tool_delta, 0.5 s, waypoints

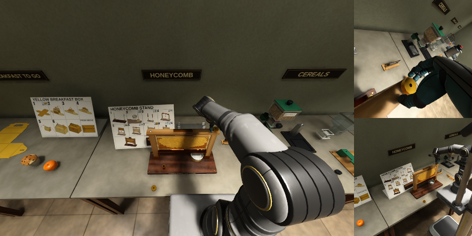R 195 485 408, -1 100 0, 92 1 40, 39, tips 12 13 104, 20 65 105, 5 66 105. Base. Head 0 45. Camera 783, 0 71 71, 100 0 0

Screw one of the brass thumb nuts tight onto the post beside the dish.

R500500499499499374501t500500500i500500500m500500499 B500500500 E500500
